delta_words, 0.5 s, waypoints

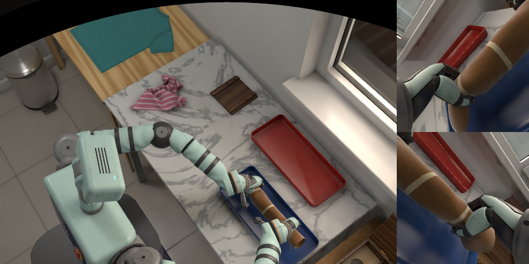R 250 1634 548, 0 100 0, 81 0 58, 23, tips 12 19 105, 17 54 106, 4 54 105. L 138 1633 703, -1 100 0, -81 0 -58, 33, tips 12 -15 105, 18 -61 106, 4 -59 106. Base. Camera 1694, -3 86 51, 100 4 0

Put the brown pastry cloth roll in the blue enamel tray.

R left 13 down 40 near 9 tipaway 0 close 4t500502500i500497499m500500499 L left 13 down 40 near 9 tipaway 0 close 14t501494500i500503499m500502499 B500500500
